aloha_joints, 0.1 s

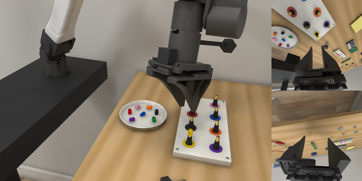R joints -13 -4 133 29 77 -3, 338 -325 75, 40 14 -91, 9 98 19, 75. L joints 16 32 76 68 74 -108, 482 174 114, -2 -29 -96, 83 -54 14, 30. Camera 523 -261 392, -30 81 -50, 94 34 -1
[0.272, 0.563, 1.334, 1.187, 1.283, -1.888, 0.40, -0.219, -0.071, 2.327, 0.509, 1.345, -0.048, 1.00]

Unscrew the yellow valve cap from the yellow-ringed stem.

[0.266, 0.638, 1.265, 1.222, 1.270, -1.976, 0.40, -0.219, -0.071, 2.327, 0.509, 1.345, -0.048, 1.00]
